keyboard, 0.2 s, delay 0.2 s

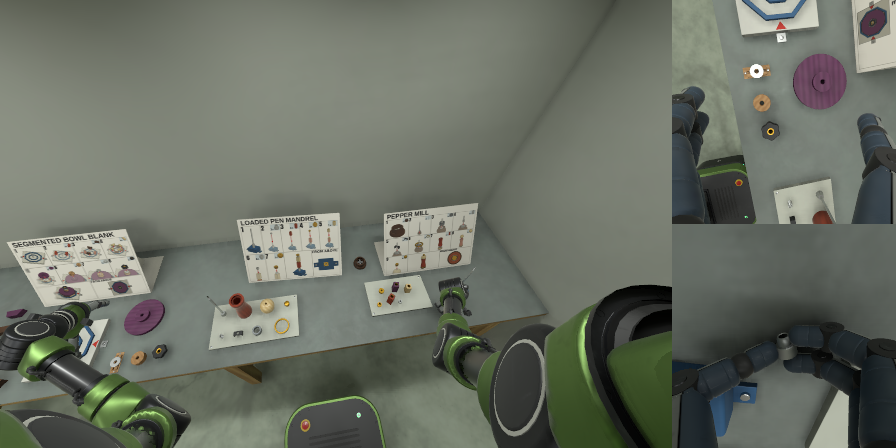R 462 1037 405, -3 100 -1, -91 -3 -41, 5, tips 0 -13 128, 12 12 131, -12 6 129. L -731 768 234, -36 93 10, 8 -8 99, 126, tips 0 75 145, 12 -74 147, -12 -74 147. Base. Camera 1037, 0 77 64, 100 0 0

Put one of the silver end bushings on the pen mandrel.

R> r10 x5
